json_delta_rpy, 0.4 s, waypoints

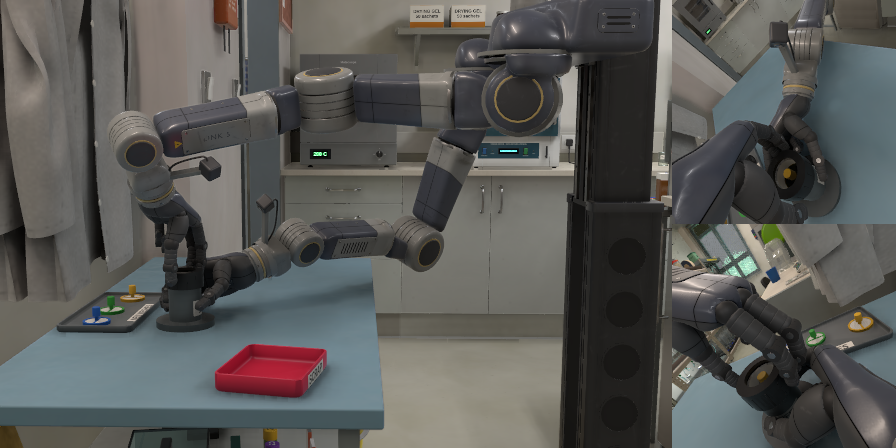R 585 123 35, 30 86 -42, 95 -33 0, 42, tips 16 18 124, 25 74 125, 8 76 125, -10 43 56, -22 42 51. L 586 126 85, 0 0 -100, 22 98 0, 66, tips 15 -6 124, 24 -88 125, 6 -88 125, -10 -40 66, -21 -39 59. Base. Camera 321 1344 331, 2 -99 -14, -100 -2 0

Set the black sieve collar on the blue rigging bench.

{"right": {"position": {"x": 0.1, "y": 0.2, "z": -2.7}, "rotation": {"roll": -0.2, "pitch": 0.2, "yaw": 0.0}, "grip": 0.28, "thumb": {"thumb_x": 3.4, "thumb_y": 44.6, "thumb_z": -17.2}, "index": {"index_x": -3.2, "index_y": -24.8, "index_z": -7.2}, "middle": {"middle_x": -1.9, "middle_y": -24.3, "middle_z": -9.1}, "ring": {"ring_x": -0.1, "ring_y": 0.3, "ring_z": -0.2}, "little": {"little_x": 0.4, "little_y": 0.0, "little_z": 0.0}}, "left": {"position": {"x": 0.2, "y": 0.1, "z": -0.5}, "rotation": {"roll": 0.0, "pitch": 0.1, "yaw": -20.5}, "grip": 0.47, "thumb": {"thumb_x": 0.1, "thumb_y": -18.6, "thumb_z": -1.0}, "index": {"index_x": -1.0, "index_y": 9.5, "index_z": 0.0}, "middle": {"middle_x": 0.0, "middle_y": 9.7, "middle_z": -0.9}, "ring": {"ring_x": 0.0, "ring_y": -1.0, "ring_z": -2.0}, "little": {"little_x": -0.6, "little_y": 0.0, "little_z": -0.6}}, "base": {"forward": -0.1, "left": 0.1, "turn_left": 0.0}}
